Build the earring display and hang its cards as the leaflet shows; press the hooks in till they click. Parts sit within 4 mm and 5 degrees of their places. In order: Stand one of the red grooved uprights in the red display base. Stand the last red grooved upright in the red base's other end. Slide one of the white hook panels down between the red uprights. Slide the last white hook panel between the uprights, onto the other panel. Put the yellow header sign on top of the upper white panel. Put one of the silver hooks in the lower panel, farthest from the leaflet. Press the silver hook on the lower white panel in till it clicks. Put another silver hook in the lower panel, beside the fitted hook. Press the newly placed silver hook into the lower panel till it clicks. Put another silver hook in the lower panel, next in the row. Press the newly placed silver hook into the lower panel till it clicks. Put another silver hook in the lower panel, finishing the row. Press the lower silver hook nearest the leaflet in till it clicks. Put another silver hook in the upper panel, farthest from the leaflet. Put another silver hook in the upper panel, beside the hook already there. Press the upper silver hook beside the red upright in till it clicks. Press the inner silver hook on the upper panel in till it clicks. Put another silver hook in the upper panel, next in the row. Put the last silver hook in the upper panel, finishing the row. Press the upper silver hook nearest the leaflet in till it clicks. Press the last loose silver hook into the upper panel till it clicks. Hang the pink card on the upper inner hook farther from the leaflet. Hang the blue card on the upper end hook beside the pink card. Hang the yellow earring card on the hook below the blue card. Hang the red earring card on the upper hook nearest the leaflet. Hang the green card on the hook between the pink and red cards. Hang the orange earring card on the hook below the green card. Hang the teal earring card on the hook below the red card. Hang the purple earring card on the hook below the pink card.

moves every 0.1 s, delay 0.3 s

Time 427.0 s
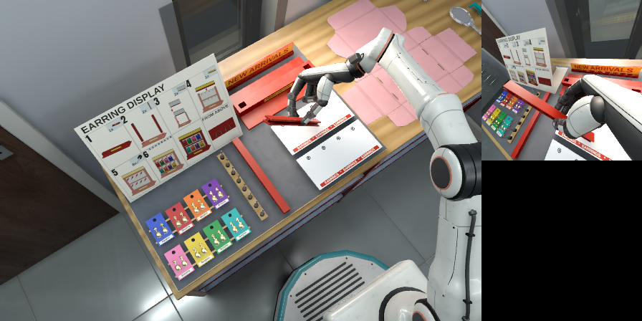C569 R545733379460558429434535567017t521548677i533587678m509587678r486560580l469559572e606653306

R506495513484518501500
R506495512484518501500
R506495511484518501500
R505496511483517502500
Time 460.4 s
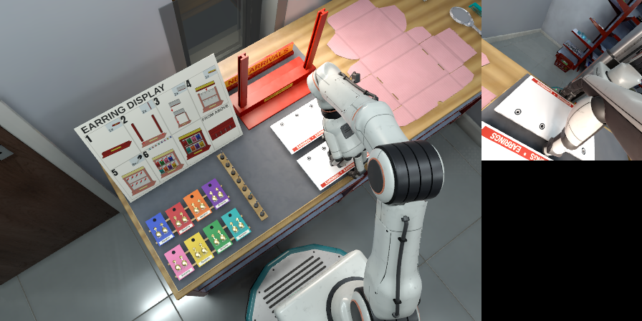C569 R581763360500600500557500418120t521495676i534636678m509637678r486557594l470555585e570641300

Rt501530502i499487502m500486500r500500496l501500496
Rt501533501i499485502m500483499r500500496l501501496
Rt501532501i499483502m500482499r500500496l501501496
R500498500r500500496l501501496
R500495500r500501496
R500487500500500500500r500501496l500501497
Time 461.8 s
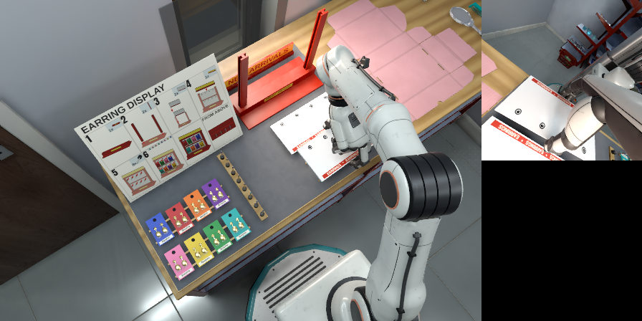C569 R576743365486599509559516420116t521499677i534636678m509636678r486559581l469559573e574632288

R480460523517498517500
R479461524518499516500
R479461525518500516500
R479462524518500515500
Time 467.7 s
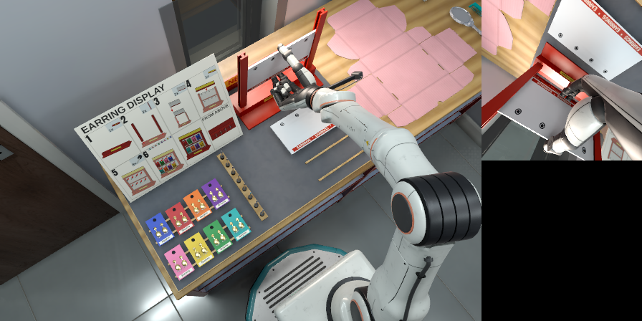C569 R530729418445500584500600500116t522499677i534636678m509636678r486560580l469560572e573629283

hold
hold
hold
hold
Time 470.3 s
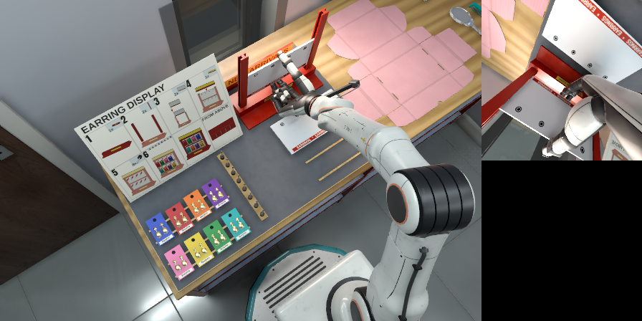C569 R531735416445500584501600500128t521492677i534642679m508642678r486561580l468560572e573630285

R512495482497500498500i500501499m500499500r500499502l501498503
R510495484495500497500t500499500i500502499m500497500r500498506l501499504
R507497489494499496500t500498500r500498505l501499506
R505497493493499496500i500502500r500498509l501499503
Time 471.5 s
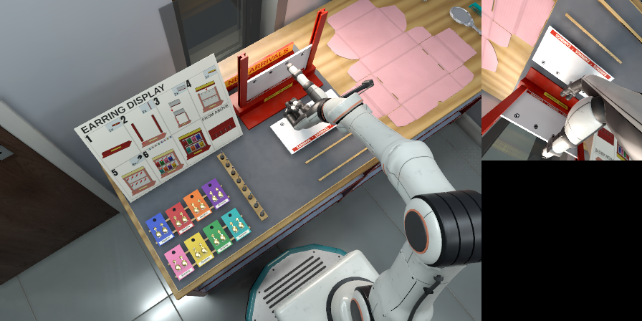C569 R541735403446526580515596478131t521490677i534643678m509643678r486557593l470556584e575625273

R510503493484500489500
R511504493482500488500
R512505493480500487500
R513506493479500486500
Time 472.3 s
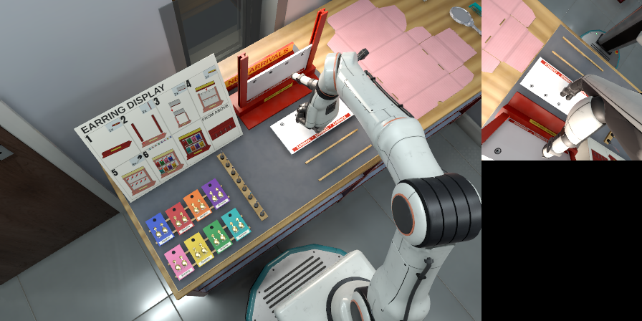C569 R551741395463575555543566438131t521490677i534643678m509643678r486557594l469556584e571631286

R509513496479500487500
R508514497481500487500
R506513498484500489500
R503511498487500491500
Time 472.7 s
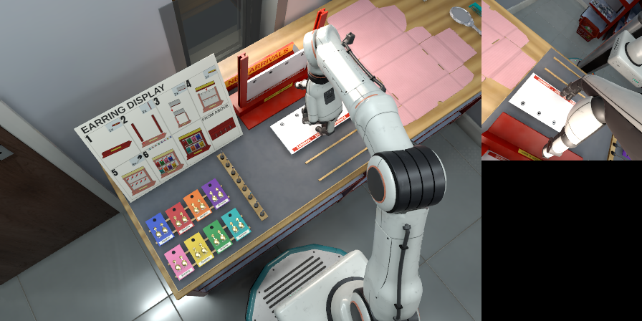C569 R557746392481594528554534423131t521490677i534643678m509643678r486557594l469556584e566644303

R501509498490500493500
R500507499493500495500
R499504499496500498500
R499502499498500499500
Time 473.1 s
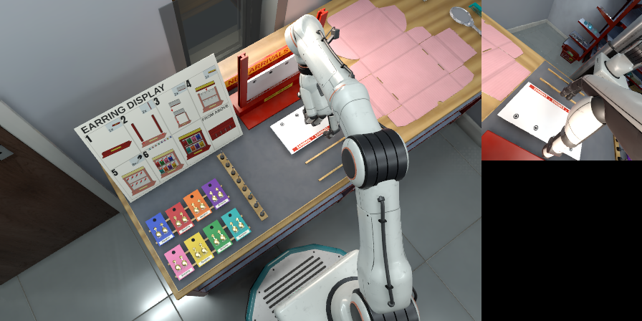C569 R560751390496600506557507418131t521490677i534643678m509643678r486557594l469556584e562659315

R500500499
R500500499
hold
hold
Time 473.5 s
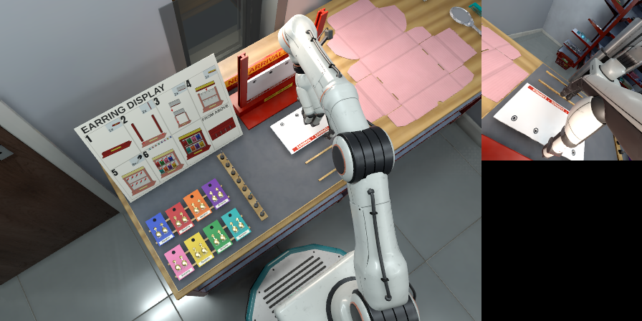C569 R561753390500600500557500418131t521490677i534643678m509643678r486557594l469556584e561663317

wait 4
R500505500
R499510501
R499515501
R499516500
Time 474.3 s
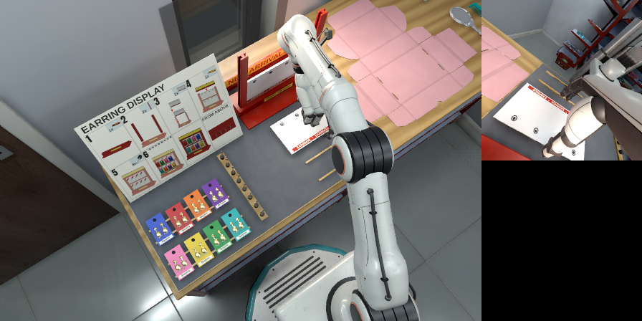C569 R560754390500600500557500418131t521490677i534643678m509643678r486557594l469556584e561663317

R500514499
R500510499
R501505499
R500503499
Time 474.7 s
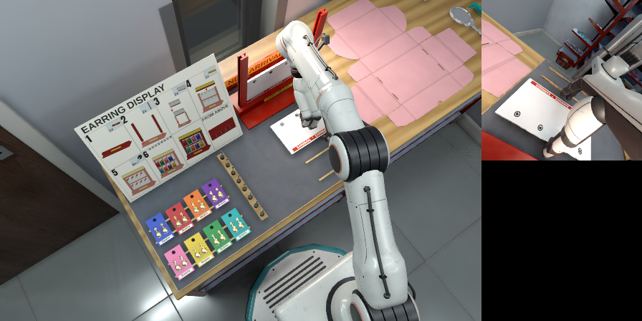C569 R560761390500600500557500418131t521490677i534643678m509643678r486557594l469556584e560666319

hold
hold
Rt500502500i500498500m500496501
Rt500504500i500496500m500494500
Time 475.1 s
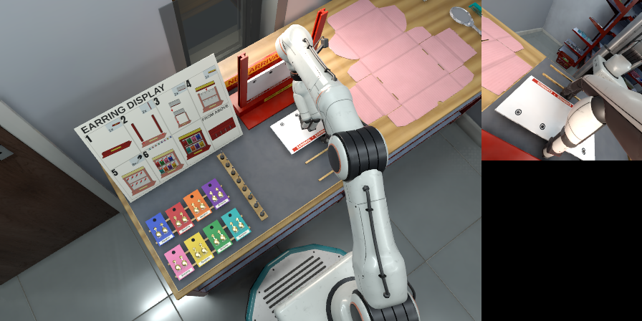C569 R560763390500600500557500418131t521490677i534643678m509643678r486557594l469556584e560667319

Rt500504500i500496500
Rt500504500i500496500
Rt500504500i500496500m500494501
Rt500504500i500496500
Rt500499500i500501500
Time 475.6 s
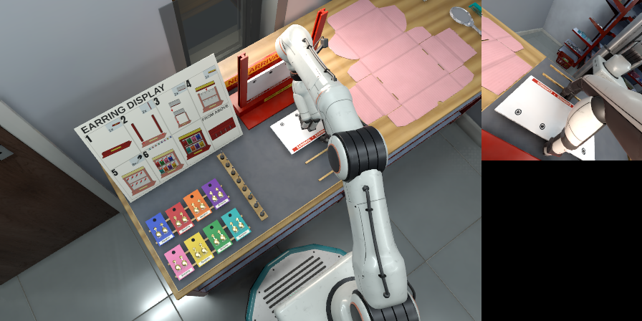C569 R560763390500600499557499418121t521496677i534636678m509639678r486557594l469556584e560667320

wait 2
R500500500501500500500m500495500
Rm499500500
Rt500511502i500495501m499495500r500500498l501500499
Rt501524502i499488501m499489500r500500496l501501496
Rt501534502i499484502m500483500r500500496
Rt501532501r500500496l501501496
R500498499i499484502m500483500r500500496l501501497
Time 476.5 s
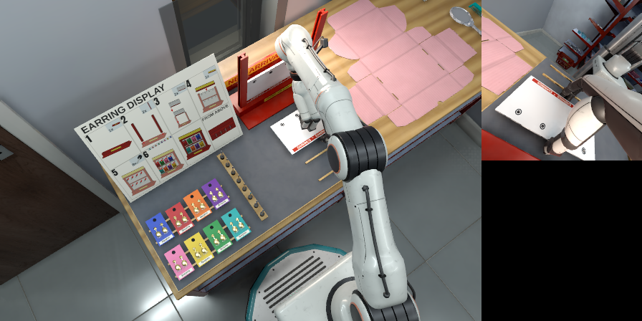C569 R560763390500600500557499418117t521497677i534636678m509637678r486557592l470556583e560667320

R500495499r500500496l501501497
R501487499r500501496l500501497
R501478499502500501500r500501496l500500497
R500467499506500504500r500501496l500501497
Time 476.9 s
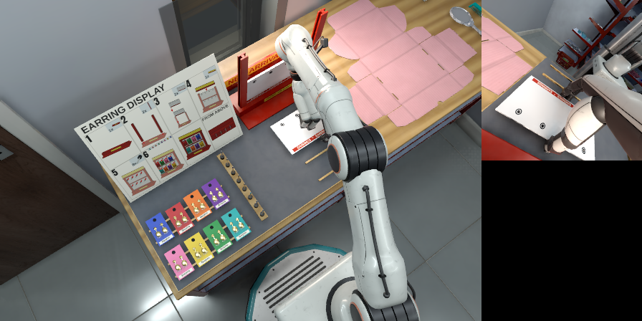C569 R560762390500600500557500418116t521499678i534636679m509636678r486557587l470557578e560667319

R499459498510500506500
R498453498514500509500r499501497l500501497
R497452499516500512500
R495451502518500513500r499502498l500501498
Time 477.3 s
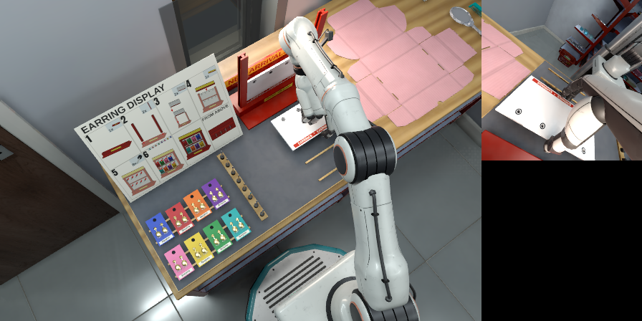C569 R560750391495600509557510418116t521499678i534636679m509636678r486558583l470558575e563655312

R492450504520500514500
R490450505520500514500
R490451506520500514500r500502499
R488453508520500514500
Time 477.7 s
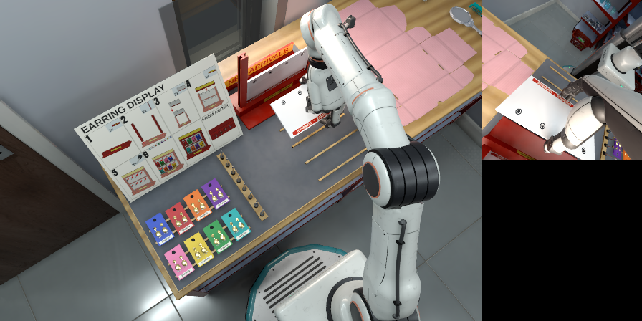C569 R556729393476591535552542426116t521499678i534636679m509636678r486560580l469559572e569636293

R487454510521500514500
R486455512521499514500
R485457513520499514500
R483459516520500514500
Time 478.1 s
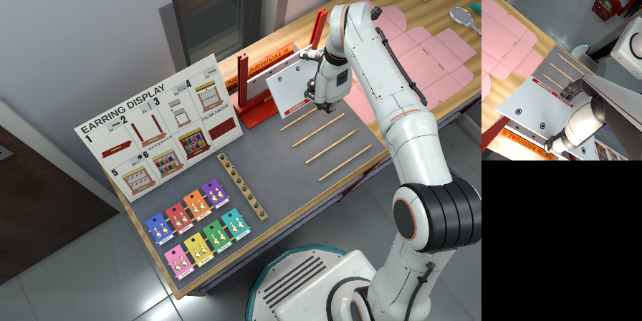C569 R550707399460569560539573444116t521499678i534636679m509636678r486561580l469560572e574625275

R482461518521500514500
R481463519520499513500
R480467519519499513500
R482476517516499511500
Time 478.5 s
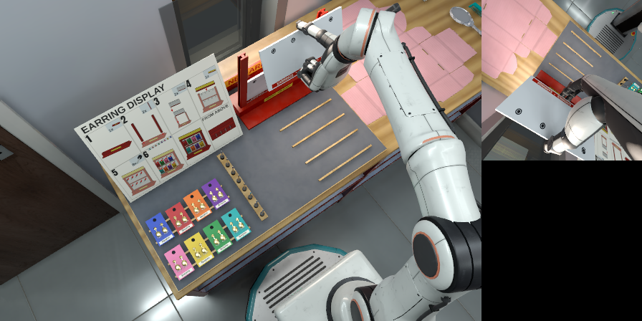C569 R541688407448538577521593469116t521499678i534636679m509636678r486561580l469560572e576622263

R485484515513499508500
R489492511510499506500
R492498507507500504500
R496501504504500502500
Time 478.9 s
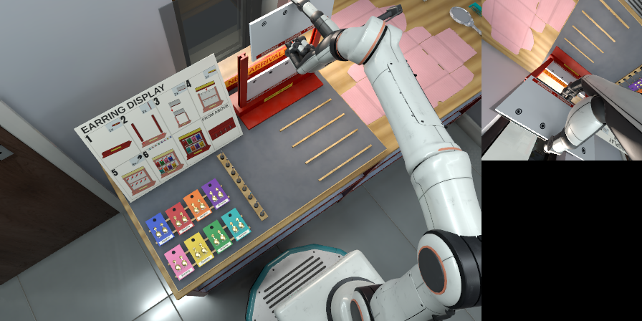C569 R533675415444509582506600492116t521499678i534636679m509636678r486561580l469560572e577621261

R497501502502499501500
R499500500501499501500
R500500499
hold
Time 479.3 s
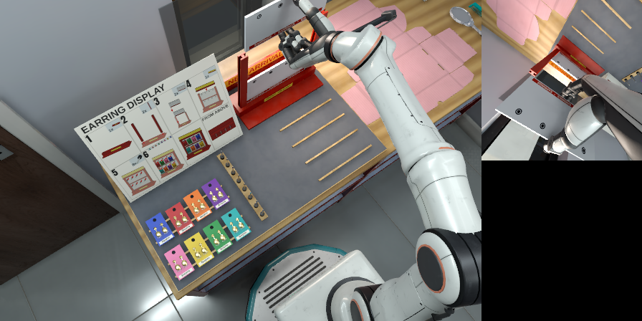C569 R531674418444501583501600500116t521499678i534636679m509636678r486561580l469560572e576621261

hold
hold
hold
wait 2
R500500499499500501500t500531500
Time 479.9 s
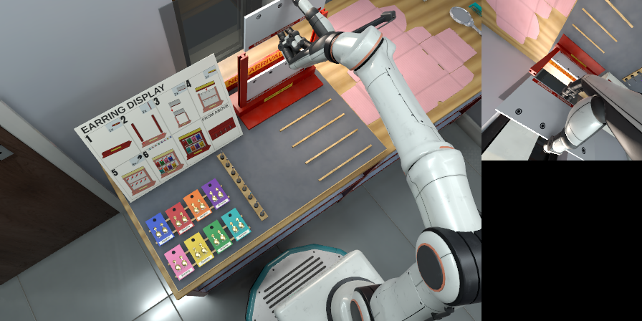C569 R530674418443501582501600500116t521499678i534636679m509636678r486561580l469560572e576621262

R500501499499500502500
R501501498499500502500
R501502498
R500503499499500501500
R500504499
R501504499
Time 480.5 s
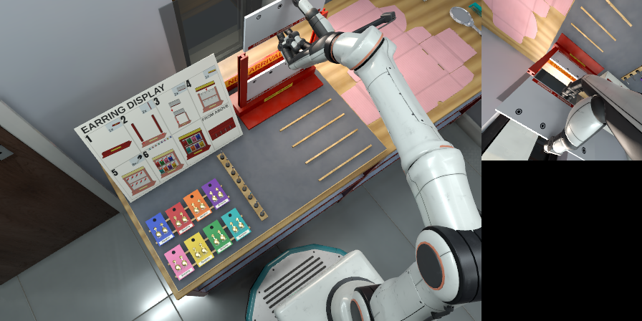C569 R530675417443501582499600498115t521499677i534636679m509636678r486561580l469560572e577621262

R502504499
R502504499
R502504500
R501504500
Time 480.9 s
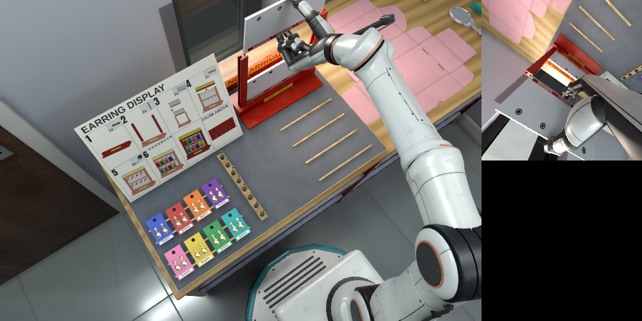C569 R530677417443501582498600497115t521499677i534636679m509636678r486561580l469560572e576622263

R500504499
R500503498
R500502498
hold
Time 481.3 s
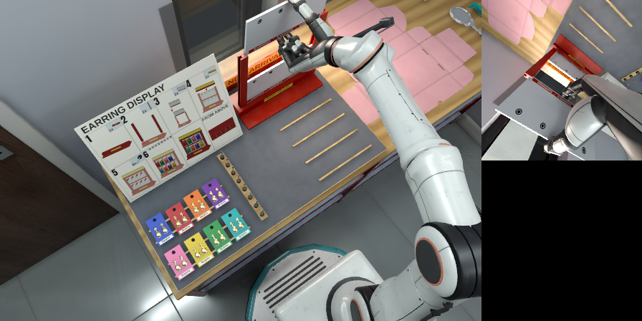C569 R531680418443501582498600497115t521499677i534636679m509636678r486561580l469560572e576622263

hold
R501499499
hold
R500501499
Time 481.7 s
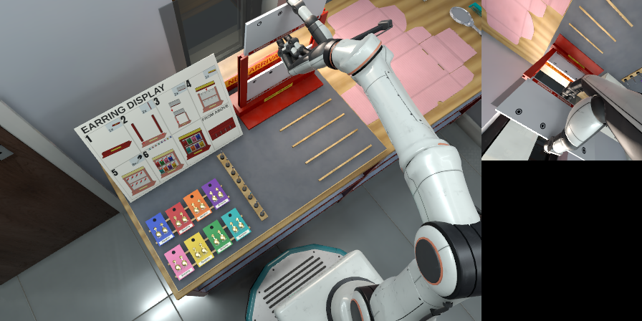C569 R531681418443501582498600497116t521499677i534636679m509636678r486561580l469560572e576622263

R500505499501501499500
R500512498502501498500
R499518498502500498500
R500525498
R500532498501500499500
R501535499
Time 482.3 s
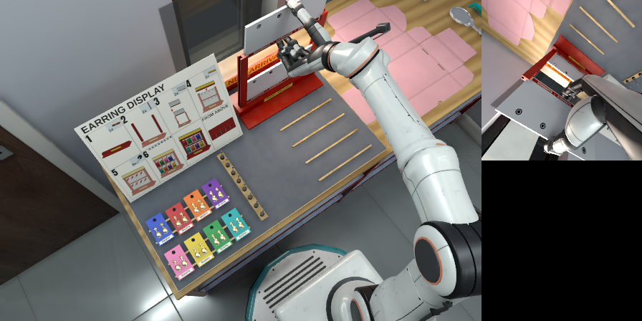C569 R531685418444501583500600499116t521499677i534636679m509636678r486561580l469560572e576622264

R500535499
R501527498
R501516498
R501506499
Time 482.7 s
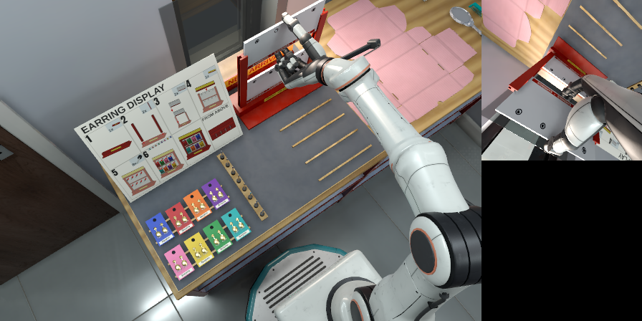C569 R530699418444500583501600501115t521499677i534636679m509636678r486561580l469560572e575623269

R500501499
hold
hold
hold
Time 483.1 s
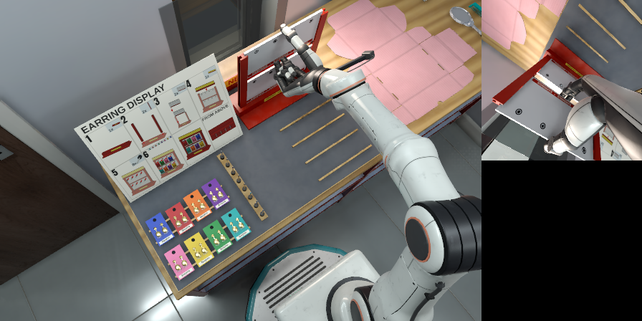C569 R530706418444500583501600500115t521499677i534636679m509636678r486561580l469560572e575624271

hold
R501499499t501523501i499488501m500488500
Rt500508501i500496501m500496500
R500498499t500499500i500501500m500501500
R500498499t500499500i500501500m500501500
Rt500498500i500501500m500501500
Rt500498500i500502500m500502500
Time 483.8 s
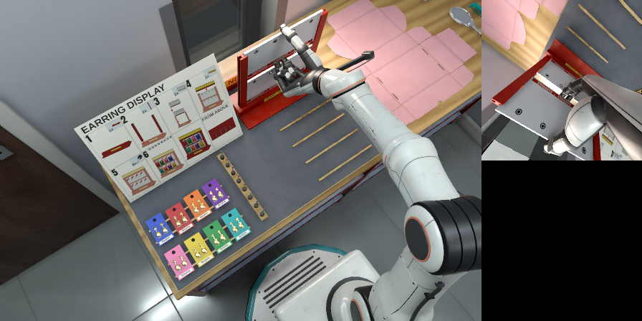C569 R530706417444501583501600500117t521498677i534637678m509637678r486561580l469560572e575624271

Rt500498500m500502500
Ri500501500
hold
R501498498i500500501
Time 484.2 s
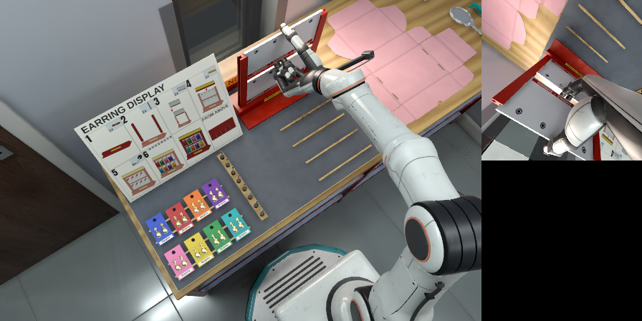C569 R530706417444501583501600500123t521495677i534640678m509640678r486561580l469560572e575624271

R502497497
R503497495i499498501r501500500l499500500
R505498493
R507499490
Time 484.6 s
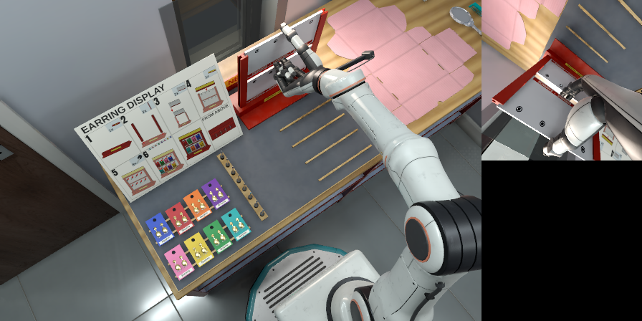C569 R530706417444501583501600500126t521494677i534642678m509641678r486561580l469560572e575624271

R508500487i500498500
R510500484r499500501l501500501
R511502483t500499500r499499502l501500502
R509500487t501498500i500501499r499497509l502496505
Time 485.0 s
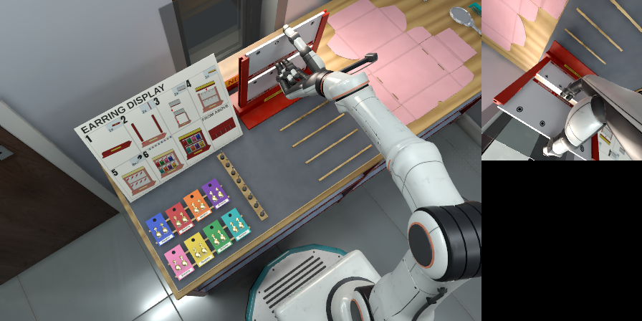C569 R533705414444500583501600500125t521494677i533640679m509641678r487561580l468560572e576623267

R506500491i500502499r500498505l501497508
R503500495m500501500r500496506l501498505
Rt500499500r500497505l500500502
Rl501500502
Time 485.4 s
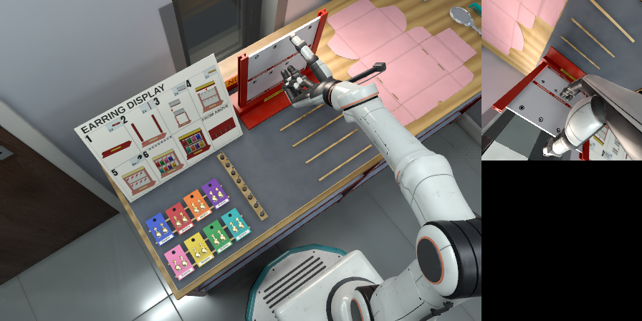C569 R537706408444500583501600500126t521493677i533639678m509641678r486559585l469557576e577621262

Rr500500503
Rr500501502l500500502
Rr500501502l500500503
R500499499r500501502
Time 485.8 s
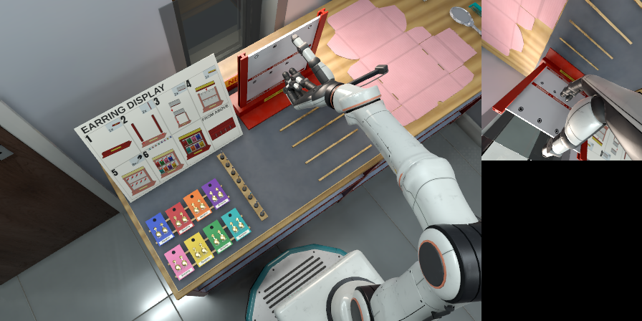C569 R537706407444500583501600500128t521492677i533641678m509641678r486556591l469556581e577621262

R500494499e500495500
R500486499l501499501e500487500
R500479499e500481500
R501475499e500479499
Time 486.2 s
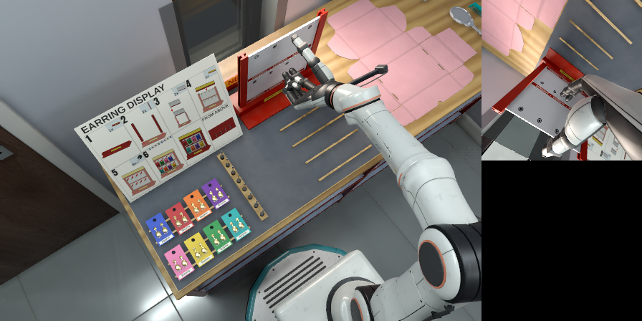C569 R537705407444500583501600500128t521492677i533641678m509642678r486557594l469556584e577621262

R501474500e500479499
R500478500e500479500
R500486499e500481503
R500494499e500489503
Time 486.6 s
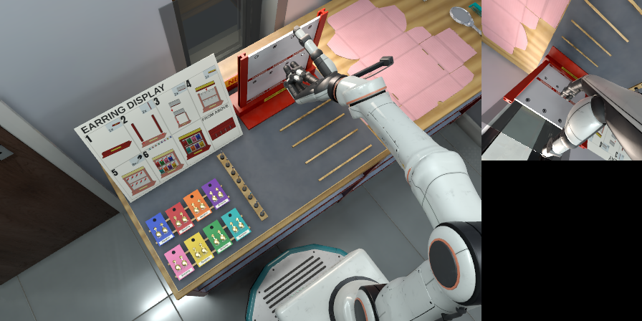C569 R537695407444500583501600500128t521492677i533641678m509642678r486557594l470555584e577612261

hold
hold
R501498499500500500500
hold
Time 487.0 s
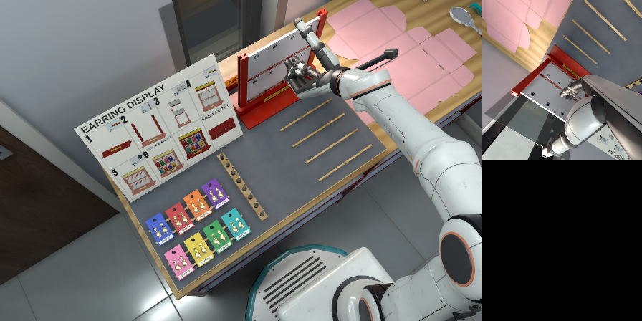C569 R537692407444501583501600500128t521492677i533641678m509642678r486557594l470555584e577607262

B500499500
B500492500
B500480500
B500466500
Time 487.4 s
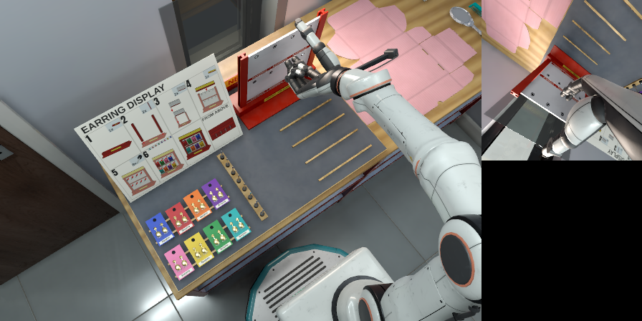C569 R537691407444501583501600500128t521492677i533641678m509642678r486557594l470555584e577607262

B500455500
B500446500
R501499500 B500440500
B500438500
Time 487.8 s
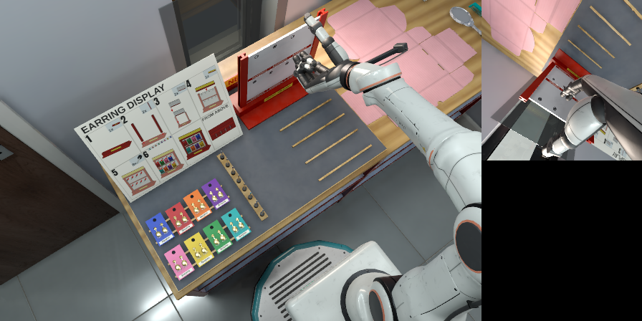C569 R548691415444501583501600500128t521492677i533641678m509642678r486557594l470555584e588607270

B500439500
B500443500
B500449500
B500458499
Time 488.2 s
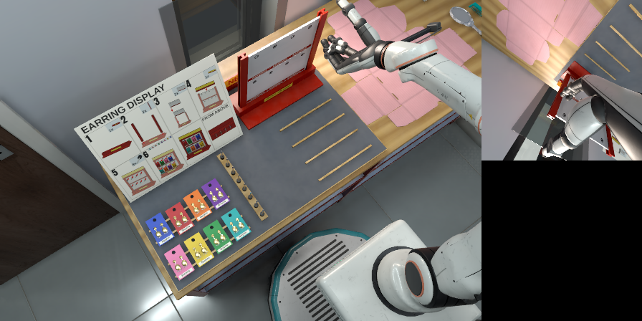C569 R570691430444501583501600500128t521492677i533641678m509642678r486557594l470555584e610607285

B500470499
B500482500
hold
hold
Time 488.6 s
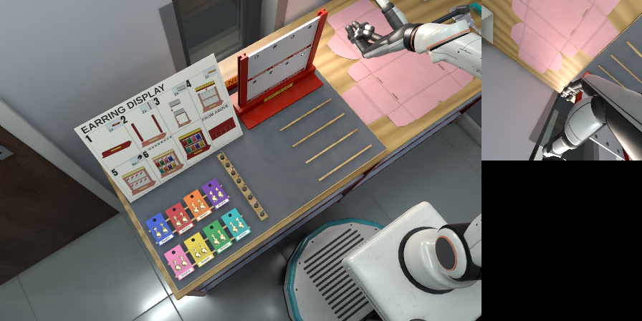C569 R586691441444501583501600500128t521492677i533641678m509642678r486557594l470555584e626607295

hold
hold
hold
hold
